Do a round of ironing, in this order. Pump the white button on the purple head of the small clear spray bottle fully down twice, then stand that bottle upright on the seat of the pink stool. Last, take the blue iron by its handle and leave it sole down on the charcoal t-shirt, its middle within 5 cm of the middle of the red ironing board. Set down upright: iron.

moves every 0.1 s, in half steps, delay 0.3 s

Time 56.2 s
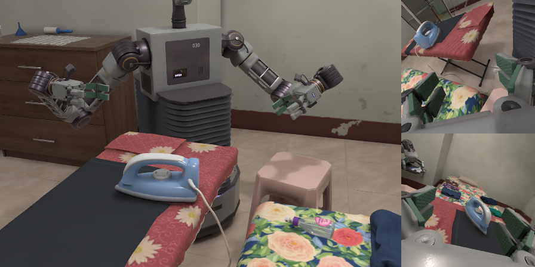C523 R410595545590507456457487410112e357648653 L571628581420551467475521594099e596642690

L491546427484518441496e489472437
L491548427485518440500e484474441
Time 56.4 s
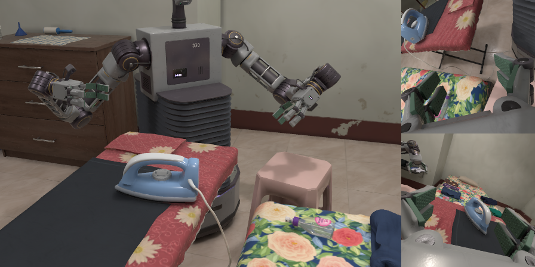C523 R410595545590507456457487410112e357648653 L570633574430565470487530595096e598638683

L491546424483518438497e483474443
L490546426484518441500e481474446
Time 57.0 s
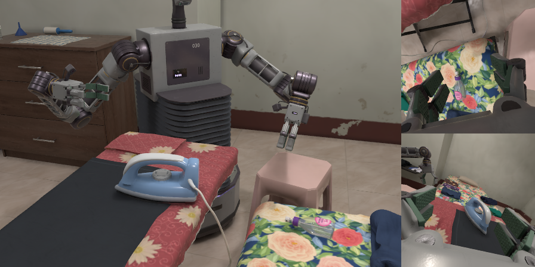C523 R410595545590507456457487410112e357649653 L568649550474591469529538587086e594628664

L488544425484520441497
L488544425484520441500
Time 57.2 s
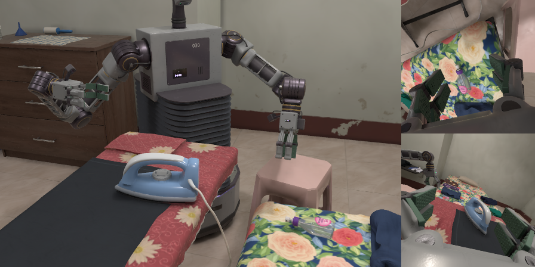C523 R410595545590507456457487410112e357649653 L567654542492593465543535583084e592626659

L488544425483520443500
L488542427485518444500e452478453
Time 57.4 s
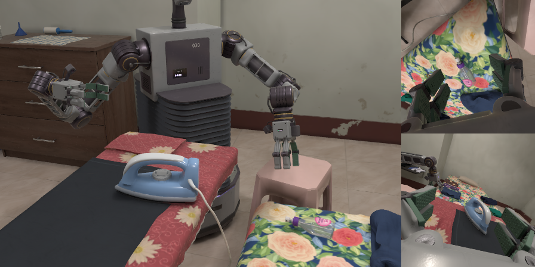C523 R410595545590507456457487410112e357648653 L566659534509591460555529578082e588624654

L488538435484518448500e455470453
L491524453488514461500e465468462
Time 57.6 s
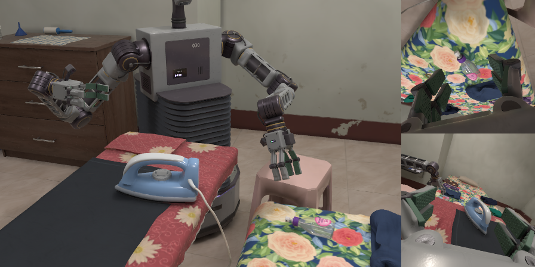C523 R410595545590507456457487410112e357648653 L566664526524586455566519572081e584623649

L493516471492510476500e475476473
L496506488495504489500e487486487
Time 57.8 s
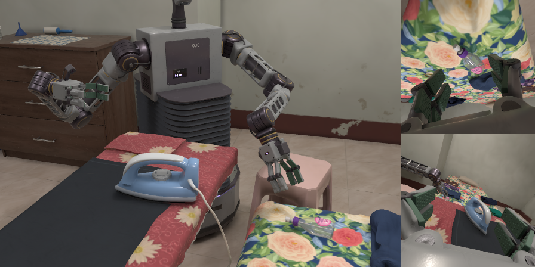C523 R410595545590507456457487410112e357648653 L565668519537578449573509567081e579621644

L498500496
hold
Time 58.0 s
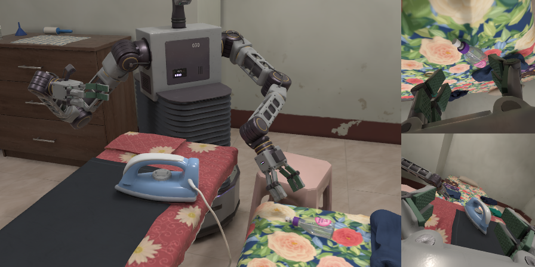C523 R410595545590507456457487410112e357648653 L564671514545570445577501564081e575617640

hold
hold
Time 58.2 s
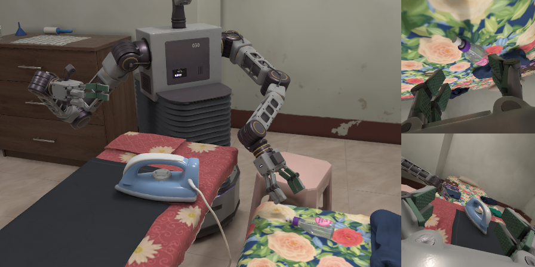C523 R410595545590507456457487410112e357648653 L564672513546568443578500563081e574615638

hold
L499498504
L499496504
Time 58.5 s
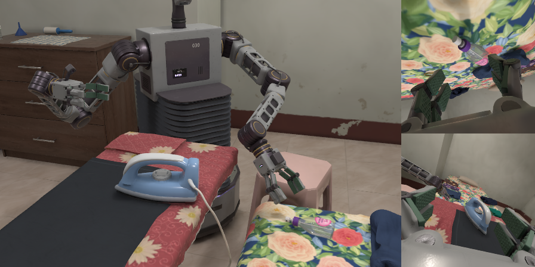C523 R410595545590507456457487410112e357648653 L564672513546568443578500563081e574615638

hold
hold
hold
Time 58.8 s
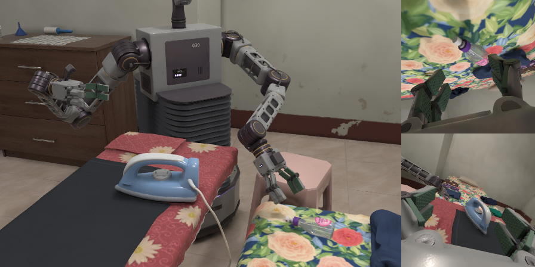C523 R410595545590507456458487410112e357648653 L564672513546568443578500563081e574615638

L503506499500500500497
L508520496500500500495e488496492
L514540490e479490484
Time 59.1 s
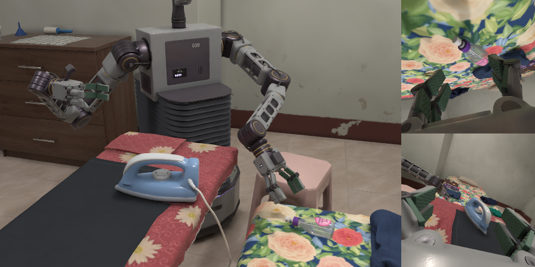C523 R410595545590507456458487410112e357648653 L564671513546568443578500563081e574615638

L518554483e468488476
L521560480e456494473
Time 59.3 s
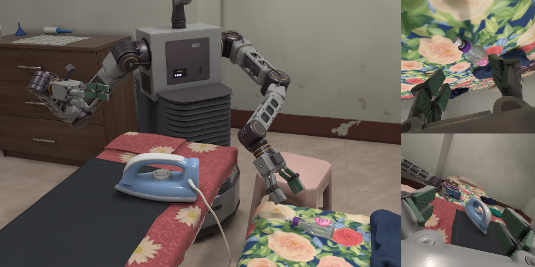C523 R410595545590507456458487410112e357648653 L564673513546568443578500563078e574615638

L522558481500498500500e446498476
L517546485e447500479
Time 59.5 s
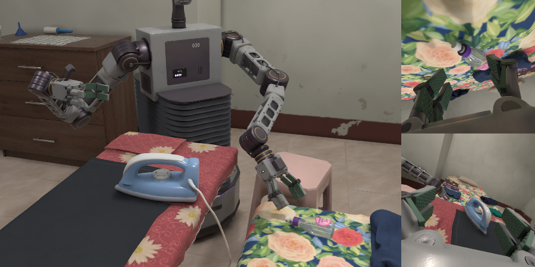C523 R410595545590507456457487410112e357648653 L565678511546568444578500563076e572614637

L511532488499500502497
L508520491
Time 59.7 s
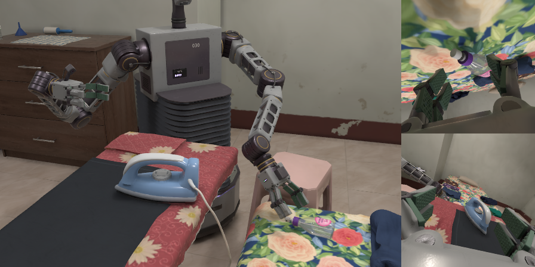C523 R410595545590507456457487410112e357648653 L568685509546568444577500563076e568613634

L505514496
hold
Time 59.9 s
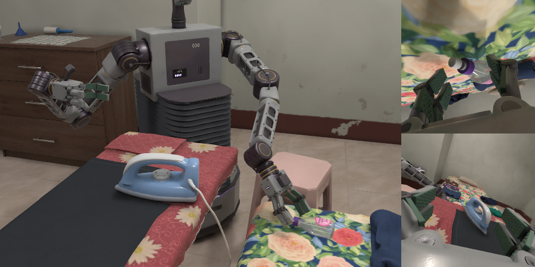C523 R410595545590507456457487410112e357648653 L569690507547568444577500564076e563613632

hold
hold
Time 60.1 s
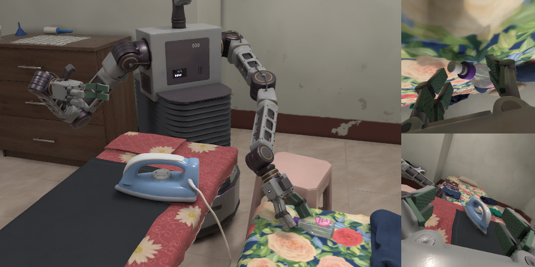C523 R410595545590507456457487410112e357648653 L570692506546569444577500564073e559614631

L501496503498500499460
L501496503500500500460
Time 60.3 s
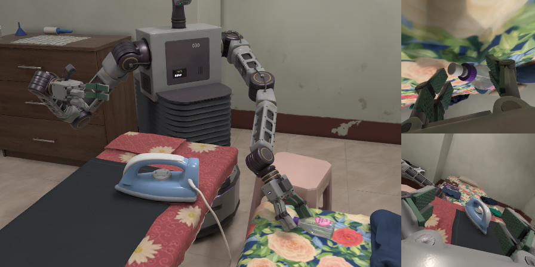C523 R410595545590507456458487410112e357648653 L570693506546569444577500563073e558615631

L501496503500500500460
L501498503500500500464
hold
